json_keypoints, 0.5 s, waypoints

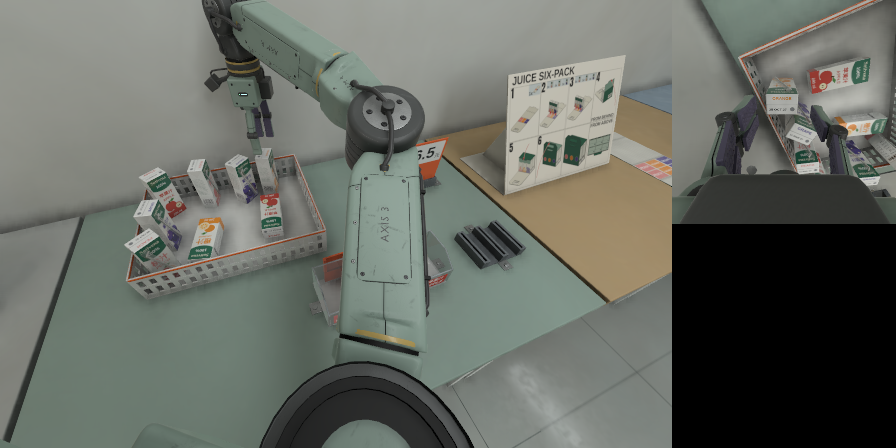R 747 344 985, 0 0 -100, -97 -23 0, 68. Base. Head 15 48. Camera 232 20 1324, 65 17 -74, 26 -97 0
{"arm": {"points": [746.6, 343.8, 1104.5, 789.5, 354.0, 984.5, 703.6, 333.7, 984.5]}, "base": [0.0, 0.0, 0.000], "head": [0.260, 0.836]}

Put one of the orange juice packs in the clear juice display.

{"arm": {"points": [749.1, 346.5, 1063.8, 792.1, 356.8, 943.8, 706.1, 336.5, 943.8]}, "base": [-0.1, -0.2, 0.000], "head": [0.260, 0.834]}
